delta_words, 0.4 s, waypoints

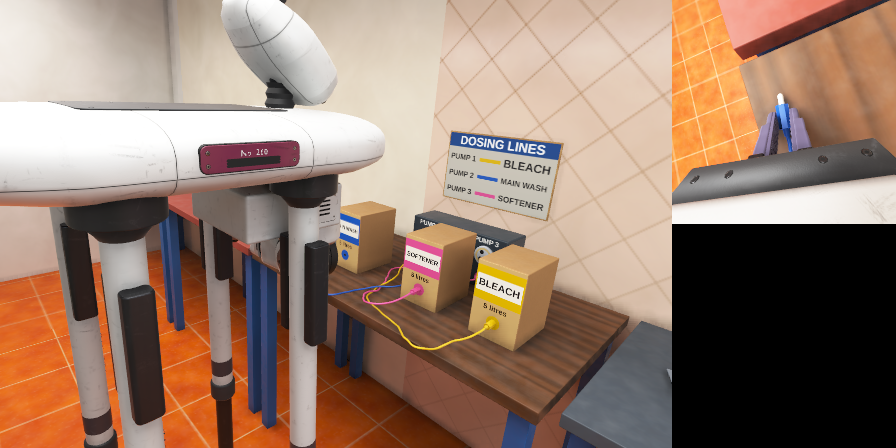R -203 606 1521, -31 82 47, 84 1 54, 17. Base. Camera 624, 1 30 95, 100 -5 0

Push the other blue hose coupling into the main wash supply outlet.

R right 4 up 17 near 3 cw 2 close 16 B500500500
